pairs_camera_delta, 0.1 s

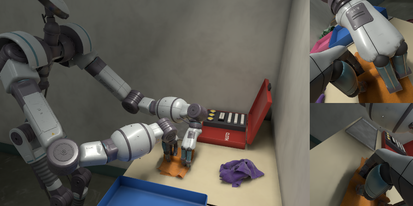R 79 280 1374, 4 93 37, 35 -36 86, 21, tips 22 40 152, 29 80 154, 6 83 154. L 161 293 1343, -1 93 38, 29 -36 89, 21, tips 22 -40 152, 30 -80 154, 6 -82 154. Base. Camera 802, 0 -92 -38

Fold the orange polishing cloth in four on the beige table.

R: position x=+1 y=+4 z=+1 rotation rx=-0.2 ry=-0.1 rz=+0.1 grip=-13 thumb thumb_x=+1 thumb_y=+10 thumb_z=-3 index index_x=+0 index_y=-7 index_z=-2 middle middle_x=+0 middle_y=-5 middle_z=-1 | L: position x=+0 y=+4 z=+2 rotation rx=+0.1 ry=-0.1 rz=+0.1 grip=+6 thumb thumb_x=-1 thumb_y=+4 thumb_z=+1 index index_x=+0 index_y=+0 index_z=+0 middle middle_x=+0 middle_y=+0 middle_z=+0 | base forward=+0 left=+0 turn_left=+0.0
